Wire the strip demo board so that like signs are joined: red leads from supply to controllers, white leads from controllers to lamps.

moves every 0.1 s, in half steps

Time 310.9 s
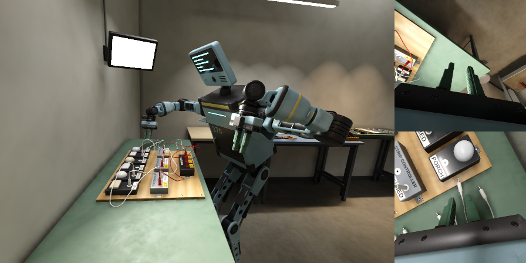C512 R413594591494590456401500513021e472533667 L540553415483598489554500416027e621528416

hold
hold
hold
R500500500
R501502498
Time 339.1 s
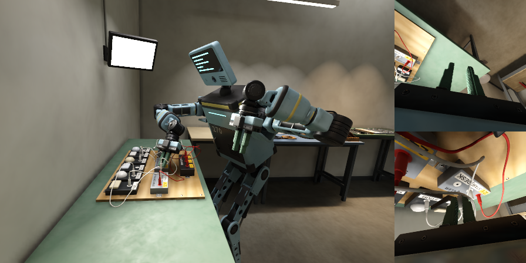C512 R462594469476577441593500462011e441538570 L540553415483598489554500416027e621528416

R497518501
R499518502
R500516500
R500514500
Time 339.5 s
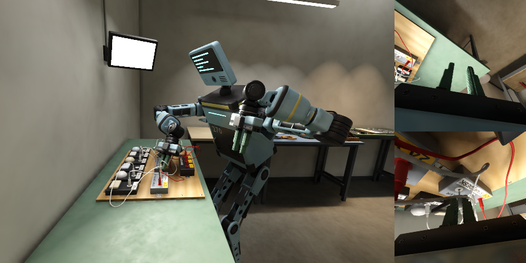C512 R462598469476577441593500462011e442541571 L540553415483598489554500416027e621528416

R503512499
R502510501
R500508500
R500506500500500500500
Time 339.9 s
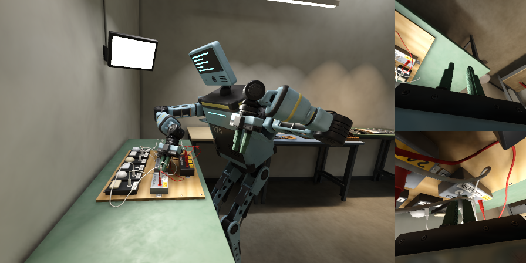C512 R462599469476576440593500463011e442542571 L540553416483598489554500416027e621528416

hold
hold
R500512500
R500518500
R500520500
